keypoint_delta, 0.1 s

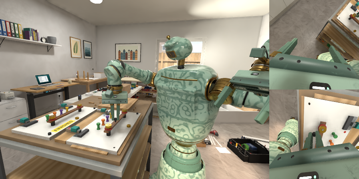R -84 248 572, 1 100 1, -99 1 -10, 11. L 289 122 351, -57 81 -14, -23 1 97, 110. Base. Camera 376, 0 20 98, 100 -2 0

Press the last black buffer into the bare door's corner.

R503509446488500496510499498 L500500500500500499500500499 B500500500
